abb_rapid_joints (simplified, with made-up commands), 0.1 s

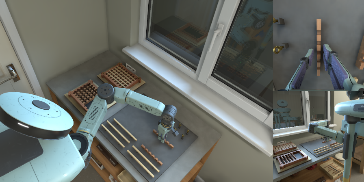R joints -41 102 90 101 78 88 22, 724 -90 39, 0 0 -100, -99 -14 0, 26. Torso joints 618. Base. Camera 141 -542 1250, 41 52 -75, 81 -58 4
MoveAbsJ [-41.1,102.0,89.9,101.4,78.2,87.6,21.8], v10, fine, tool0;
g_MoveTo 26.5;
Set_torso [618.2];
Set_base [0.0,0.0,0.0];

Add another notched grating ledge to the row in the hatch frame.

g_MoveTo 0.0;
Set_base [0.1,0.1,0.0];
